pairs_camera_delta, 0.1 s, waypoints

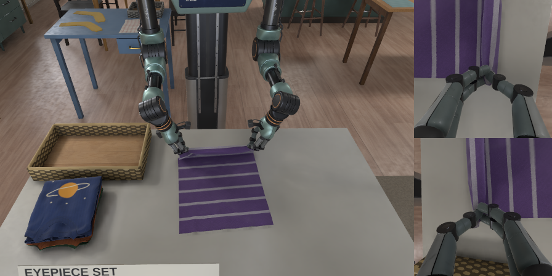R -89 42 1125, 37 58 73, 8 76 -64, 0, tips 0 -9 146, 12 -1 146, -12 2 147. L 175 31 1141, -36 62 69, -9 -76 64, 0, tips 0 13 145, 12 4 145, -12 -1 146. Base. Camera 872, 0 -75 -66

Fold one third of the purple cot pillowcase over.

R: position x=+2 y=+31 z=-5 rotation rx=+5.1 ry=-0.6 rz=+0.7 thumb thumb_x=+0 thumb_y=+6 thumb_z=-3 index index_x=+0 index_y=-3 index_z=-2 middle middle_x=+0 middle_y=-6 middle_z=-3 | L: position x=+2 y=+30 z=-6 rotation rx=+5.3 ry=+0.0 rz=+0.0 thumb thumb_x=+0 thumb_y=-3 thumb_z=-1 index index_x=+0 index_y=+0 index_z=+0 middle middle_x=+0 middle_y=+4 middle_z=-2 | base forward=+0 left=+0 turn_left=+0.0
